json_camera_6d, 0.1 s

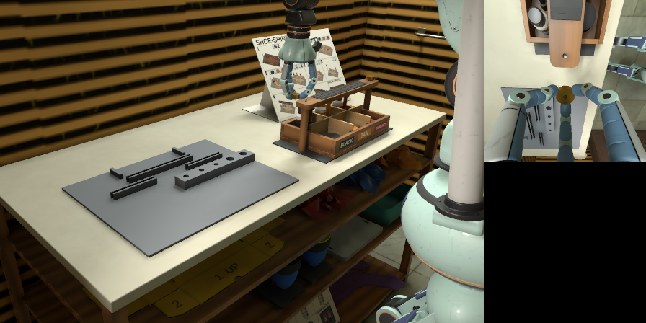R 141 -183 1190, -2 91 41, 30 40 -87, 23, tips 0 -20 146, 18 9 146, -16 10 145. Base. Camera 527, 2 -90 -43
{"arm": {"position": [0.141, -0.183, 1.190], "rotation": [0.955, -0.107, 0.276, 0.295, 0.400, -0.867], "gripper": 0.023, "thumb": [0.000, -0.020, 0.146], "index": [0.018, 0.009, 0.146], "middle": [-0.016, 0.010, 0.145]}, "base": [0.000, 0.000, 0.000]}

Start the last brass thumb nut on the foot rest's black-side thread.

{"arm": {"position": [0.159, -0.192, 1.209], "rotation": [0.944, -0.122, 0.306, 0.329, 0.396, -0.857], "gripper": 0.008, "thumb": [0.000, -0.012, 0.142], "index": [0.004, 0.002, 0.139], "middle": [-0.005, 0.004, 0.139]}, "base": [0.000, 0.000, 0.000]}
